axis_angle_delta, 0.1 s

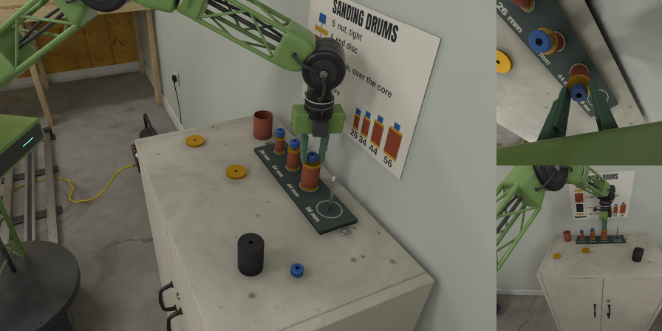R 1067 5 91, 0 0 -100, 97 22 0, 32. Base. Camera 1049 -810 656, -13 80 -59, 98 17 1

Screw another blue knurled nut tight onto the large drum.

position: 0.0 0.0 0.0; rotation: 0.00 0.00 1.00 19.5
base: 0.0 0.0 0.0
